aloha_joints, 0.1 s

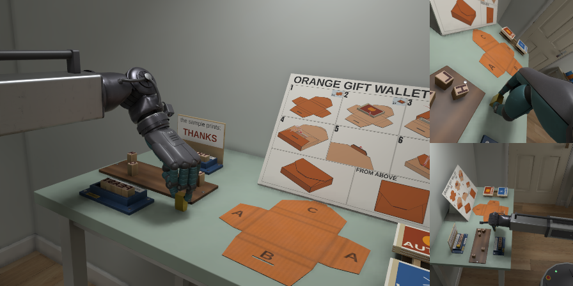R joints 19 90 191 -37 -88 86, 672 -325 36, -1 0 -100, -24 -97 0, 3, tips 15 33 122, 15 64 123, 6 36 87, -8 32 78, -18 32 70. Torso joints 582. Base. Camera 82 -575 343, 91 29 -29, 31 -95 6
[0.324, 1.577, 0.191, -0.649, -1.532, 1.495, 0.03, 0.015, 0.033, 0.122, 0.015, 0.064, 0.123, 0.006, 0.036, 0.087, -0.008, 0.032, 0.078, -0.018, 0.032, 0.070, 0.582, 0.000, 0.000, 0.000]

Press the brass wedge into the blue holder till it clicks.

[0.323, 1.577, 0.191, -0.649, -1.532, 1.495, 0.00, 0.022, 0.075, 0.095, 0.025, 0.019, 0.100, 0.006, 0.035, 0.083, -0.008, 0.031, 0.074, -0.016, 0.031, 0.066, 0.582, 0.000, 0.000, 0.000]
